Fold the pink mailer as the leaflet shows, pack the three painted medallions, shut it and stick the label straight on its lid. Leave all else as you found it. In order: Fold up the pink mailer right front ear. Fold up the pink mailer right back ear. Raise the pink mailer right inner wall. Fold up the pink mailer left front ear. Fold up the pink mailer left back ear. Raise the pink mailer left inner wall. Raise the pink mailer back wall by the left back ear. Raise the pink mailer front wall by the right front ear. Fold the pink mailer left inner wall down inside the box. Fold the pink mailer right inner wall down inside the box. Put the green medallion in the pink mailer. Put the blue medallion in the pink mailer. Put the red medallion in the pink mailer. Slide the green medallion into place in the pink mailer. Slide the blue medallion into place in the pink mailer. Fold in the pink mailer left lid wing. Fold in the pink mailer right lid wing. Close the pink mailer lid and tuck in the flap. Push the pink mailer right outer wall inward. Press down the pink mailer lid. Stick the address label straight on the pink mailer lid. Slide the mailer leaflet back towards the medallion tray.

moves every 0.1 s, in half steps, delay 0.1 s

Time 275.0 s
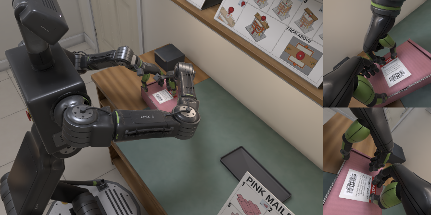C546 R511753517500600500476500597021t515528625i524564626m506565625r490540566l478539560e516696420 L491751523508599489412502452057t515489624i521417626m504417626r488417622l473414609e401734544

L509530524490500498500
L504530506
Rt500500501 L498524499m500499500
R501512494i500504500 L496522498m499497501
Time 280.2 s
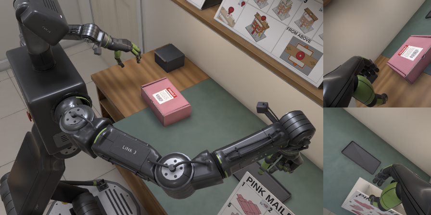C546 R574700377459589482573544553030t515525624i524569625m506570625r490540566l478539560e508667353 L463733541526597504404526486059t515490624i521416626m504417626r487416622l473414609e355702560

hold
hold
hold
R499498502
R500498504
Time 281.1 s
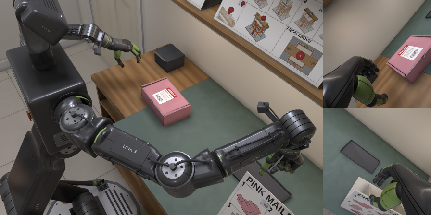C546 R574700378459589481573544552030t515525624i524569625m506570625r490540566l478539560e508667353 L463733541526597504404526486059t515490624i521416626m504417626r487416622l473414609e355702560

R489512495t500504500i500495500m500495500
R481526489
R478532486i500495500m500495500
R478532486t500503500i500495500m500495500
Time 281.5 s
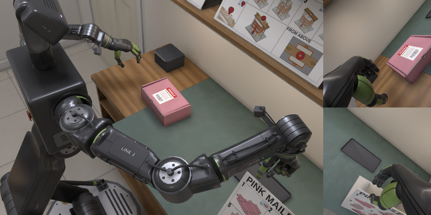C546 R572704376459589481573544552022t515528624i524565625m506565625r490540566l478539560e507668351 L463733541526597504404526486059t515490624i521416626m504417626r487416622l473414609e355702560

R480530487t500503500i500495500m500495500
R481528488i500495500m500495500
R488516493t500503501i500494500m500495500
Rt500503501i500495500m500495500
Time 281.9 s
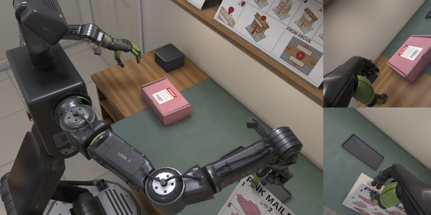C546 R568711373459589481573544552012t515531624i524558626m506559625r490540566l478539560e502672345 L463733541525597504404526486059t515490624i521416626m504417626r487416622l473414609e355702560

Rt500504500i500494500m500495500
Rt499506500i500494500m500495500
Rt500502500i500496500
R497498501t500507497i499498498m500498498r500500499l501500499
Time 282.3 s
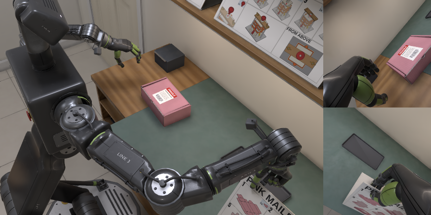C546 R568711373459589481573544552003t515534625i524552626m506553626r490540566l478539560e502672345 L463733541526597504404526486059t515490624i521416626m504417626r487416622l473414609e355702560

Rt501515495i498496497m500496497r500500497l501500497
Rt502522491i498493496m499493495
R497498503i498491496m499493496r500500497l500500497
R487498514i498490496m499492496r500500497l500500498
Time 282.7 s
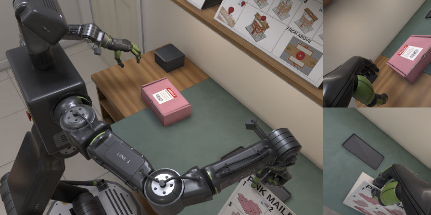C546 R568711374459589481573544552000t515538623i523551625m506551624r491540563l479539557e502672345 L463733541526597504404526486059t515490624i521416626m504417626r487416622l473414609e355702560

R476498529l501500498
R463498549500502500500r500500497l501501498
R452498564502504501500t503519493l500501498
R447496571502504501500r499500497l500500498
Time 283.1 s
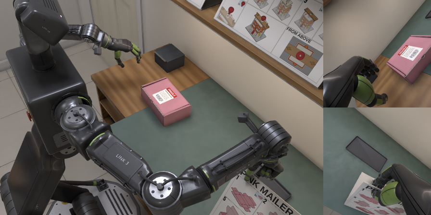C546 R561711383459590482574544551000t514538623i523550624m505552624r491540560l479540554e500672343 L463733541525597504404526486059t515490624i521416626m504417626r487416622l473414609e355702560

R446496570500504500500r499501497l500500498
R447498571500504500500
R447498571
R447498571502504501500m500491495r500501499l500501499
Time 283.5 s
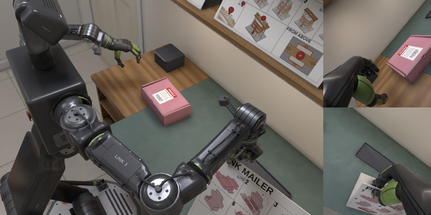C546 R550711398459590483575544550000t514538624i523550624m505552624r490541557l479540552e500673342 L463733541525597504404526486059t515490624i521416626m504417626r487416622l473414609e355702560

R447498571e510490513
R448498569500504500500
R449498567500504500500r500502499l500501499
R457498558
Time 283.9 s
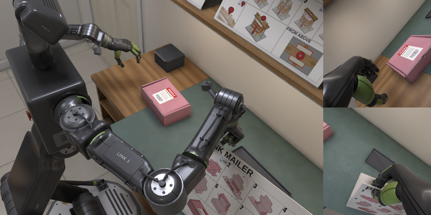C546 R541711412459590484576544548000t514538624i523550624m506552624r490542556l478541551e502671344 L463733541526597504404526486059t515490624i521416626m504417626r487416622l473414609e355702560

R468498543
R482498522502502501500
hold
hold
